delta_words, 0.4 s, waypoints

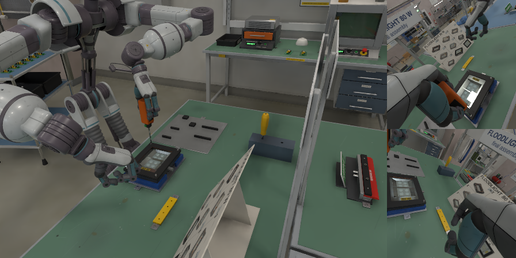R -245 583 651, 1 100 0, 96 -1 28, 5, tips 24 40 134, 26 76 135, 9 54 92. L -212 537 1042, -1 100 0, -62 0 79, 34, tips 34 -29 153, 32 -86 155, 9 -79 153. Base. Camera 1550, -2 51 86, 100 3 0

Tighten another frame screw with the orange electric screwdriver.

R right 1 down 1 near 1 tipaway 0 open 1t500500500i500500500m500500500 L left 1 down 4 ccw 7 close 14t493462487i499522494m499513494 B500500500
